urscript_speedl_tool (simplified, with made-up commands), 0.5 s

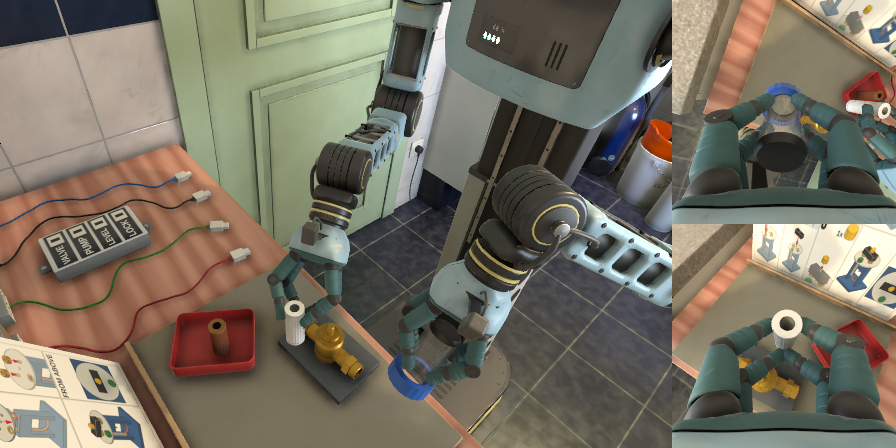R -18 522 369, -25 67 -70, -94 -1 33, 18, tips 19 -15 130, 19 20 131, -19 5 126, -19 -5 126. L 137 467 274, -36 91 -23, -87 -23 45, 15, tips 19 14 131, 19 -17 130, -19 -19 131, -19 17 130. Base. Camera 688, 4 68 73, 100 -7 0

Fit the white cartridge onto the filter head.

right: speedl(in_tool([-0.073, -0.049, -0.045, 0.04, 0.00, -0.03]), a=5)
right: rq_move(247)
right: set_thumb([0.000, 0.000, 0.000])
right: set_index([0.000, 0.000, 0.000])
right: set_middle([0.000, 0.000, 0.000])
right: set_ring([0.000, 0.000, 0.000])
left: speedl(in_tool([0.000, 0.000, 0.000, 0.00, 0.00, 0.00]), a=5)
left: rq_move(255)
left: set_thumb([0.000, 0.000, 0.000])
left: set_index([0.000, 0.000, 0.000])
left: set_middle([0.000, 0.000, 0.000])
left: set_ring([0.000, 0.000, 0.000])
set_base([0.000, 0.000, 0.000])
